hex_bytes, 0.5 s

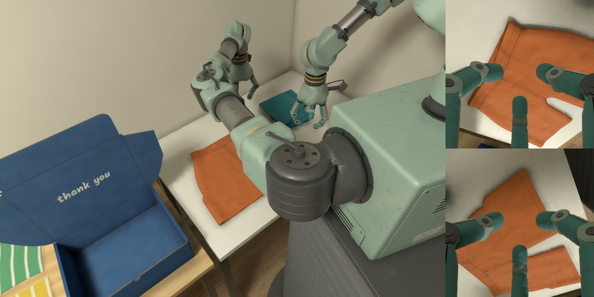R 218 602 696, 0 100 0, -41 0 -91, 39, tips 0 -28 147, 24 14 146, -24 14 146. L 3 602 866, 0 100 0, 99 0 11, 39, tips 0 28 146, 24 -14 146, -24 -13 146. Base. Camera 785, -8 71 70, 99 11 0

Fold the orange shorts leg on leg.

7FD7FEA60800800800B888008008008008008008008008007FA801A60800800800B87800800800800800800800800800800800800
